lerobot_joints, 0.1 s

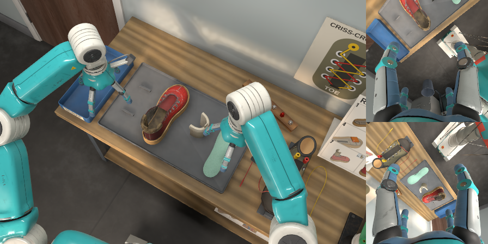R joints 127 39 -79 56 121 -115 -39, 466 -124 494, 0 0 -100, 0 100 0, 126, tips 0 -73 123, 72 0 123, 0 72 123, -72 0 123. L joints 119 56 -77 66 -65 115 -49, 483 252 467, 0 0 -100, 0 -100 0, 126, tips 0 73 123, 73 0 123, 0 -73 123, -73 0 123. Torso joints 428. Base. Camera 111 -126 1343, 38 15 -91, 39 -92 1
{"right_j1.pos": 127.1, "right_j2.pos": 39.3, "right_j3.pos": -79.1, "right_j4.pos": 55.7, "right_j5.pos": 121.2, "right_j6.pos": -114.9, "right_j7.pos": -39.5, "right_grip.pos": 100, "right_thumb_x.pos": 0.0, "right_thumb_y.pos": -72.6, "right_thumb_z.pos": 123.2, "right_index_x.pos": 72.4, "right_index_y.pos": 0.0, "right_index_z.pos": 123.3, "right_middle_x.pos": 0.0, "right_middle_y.pos": 72.4, "right_middle_z.pos": 123.3, "right_ring_x.pos": -72.4, "right_ring_y.pos": 0.0, "right_ring_z.pos": 123.3, "left_j1.pos": 119.1, "left_j2.pos": 56.2, "left_j3.pos": -76.9, "left_j4.pos": 66.1, "left_j5.pos": -64.7, "left_j6.pos": 115.5, "left_j7.pos": -48.7, "left_grip.pos": 100, "left_thumb_x.pos": 0.0, "left_thumb_y.pos": 72.7, "left_thumb_z.pos": 123.1, "left_index_x.pos": 72.8, "left_index_y.pos": 0.0, "left_index_z.pos": 123.1, "left_middle_x.pos": 0.0, "left_middle_y.pos": -72.8, "left_middle_z.pos": 123.1, "left_ring_x.pos": -72.8, "left_ring_y.pos": 0.0, "left_ring_z.pos": 123.1, "t1.pos": 428.4, "forward.pos": 0.0, "left.pos": 0.0, "turn_left.pos": 0.0}

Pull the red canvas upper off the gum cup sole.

{"right_j1.pos": 127.1, "right_j2.pos": 38.7, "right_j3.pos": -79.2, "right_j4.pos": 54.8, "right_j5.pos": 121.0, "right_j6.pos": -115.1, "right_j7.pos": -39.9, "right_grip.pos": 100, "right_thumb_x.pos": 0.0, "right_thumb_y.pos": -72.5, "right_thumb_z.pos": 123.2, "right_index_x.pos": 72.3, "right_index_y.pos": 0.0, "right_index_z.pos": 123.3, "right_middle_x.pos": 0.0, "right_middle_y.pos": 72.3, "right_middle_z.pos": 123.3, "right_ring_x.pos": -72.3, "right_ring_y.pos": 0.0, "right_ring_z.pos": 123.3, "left_j1.pos": 119.0, "left_j2.pos": 56.1, "left_j3.pos": -77.0, "left_j4.pos": 65.6, "left_j5.pos": -64.8, "left_j6.pos": 115.5, "left_j7.pos": -49.2, "left_grip.pos": 100, "left_thumb_x.pos": 0.0, "left_thumb_y.pos": 72.7, "left_thumb_z.pos": 123.1, "left_index_x.pos": 72.8, "left_index_y.pos": 0.0, "left_index_z.pos": 123.1, "left_middle_x.pos": 0.0, "left_middle_y.pos": -72.8, "left_middle_z.pos": 123.1, "left_ring_x.pos": -72.8, "left_ring_y.pos": 0.0, "left_ring_z.pos": 123.1, "t1.pos": 428.5, "forward.pos": 11.8, "left.pos": -1.5, "turn_left.pos": 2.5}
